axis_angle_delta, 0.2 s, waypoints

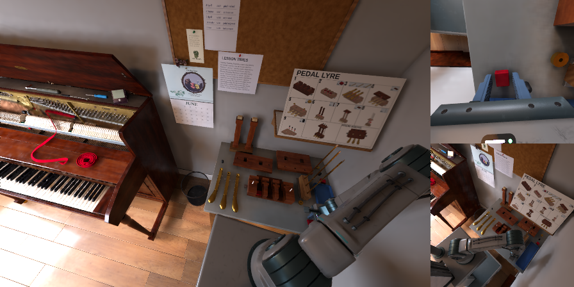R 350 -264 20, -1 0 -100, 98 17 0, 38. Base. Camera -2 172 920, 62 18 -76, 28 -96 0

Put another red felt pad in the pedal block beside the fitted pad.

position: 0.0 0.0 0.0; gripper: 1.9
base: 0.0 0.0 0.0
